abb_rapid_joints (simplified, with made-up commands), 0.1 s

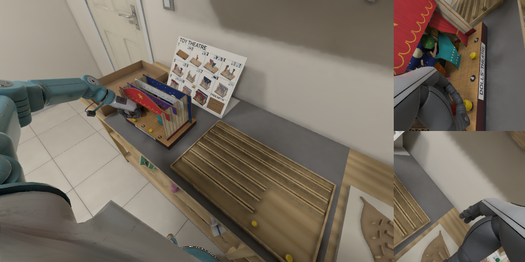R joints 41 57 8 138 68 -115 39, 395 -339 1074, 0 0 -100, 100 0 0, 96, tips 15 -12 123, 21 106 124, 4 106 125. L joints 71 73 -91 56 145 -50 -105, 483 557 799, 17 11 -98, -56 83 0, 0, tips 17 -38 107, 19 -52 108, 7 -43 74. Torso joints 275. Base. Head 28 49. Camera 150 37 1326, 58 31 -76, 47 -88 0
T_ROB_R: MoveAbsJ [40.8,56.9,8.5,138.1,68.2,-115.5,39.1], v10, fine, tool0;
T_ROB_R: g_MoveTo 96.0;
T_ROB_R: Set_thumb [15.0,-12.0,123.1];
T_ROB_R: Set_index [21.2,105.6,124.3];
T_ROB_R: Set_middle [4.1,106.3,125.3];
T_ROB_L: MoveAbsJ [70.8,72.8,-91.3,55.6,144.8,-50.1,-105.4], v10, fine, tool0;
T_ROB_L: g_MoveTo 0.0;
T_ROB_L: Set_thumb [17.4,-37.6,106.6];
T_ROB_L: Set_index [19.0,-52.4,108.0];
T_ROB_L: Set_middle [6.7,-43.2,73.9];
Set_torso [274.6];
Set_base [0.0,0.0,0.0];
Set_head [28.2,49.2];

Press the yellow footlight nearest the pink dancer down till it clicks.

T_ROB_L: Set_thumb [17.4,-41.3,106.6];
T_ROB_L: Set_index [18.8,-50.8,107.9];
T_ROB_L: Set_middle [6.6,-43.2,74.1];
Set_base [-0.1,-0.1,0.0];
